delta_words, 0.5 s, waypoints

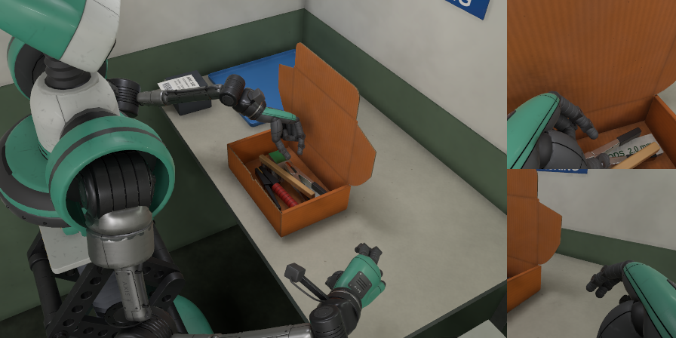R 175 816 597, -3 74 67, 76 -42 50, 66, tips 15 6 124, 24 87 126, 6 88 125, -10 40 66, -22 39 60. L 93 849 979, 28 82 -50, -88 1 -48, 12, tips 19 -28 124, 17 -64 126, 6 -45 63, -10 -42 56, -22 -42 51. Base. Camera 957, -1 68 73, 100 1 0

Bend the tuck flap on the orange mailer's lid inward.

R right 0 open 1t500500500i500500500m500500500r500500501l500500499 L left 14 up 29 near 7 tipaway 0 open 3t497502500i499498500m500501510r500502507l501504507 B500500500
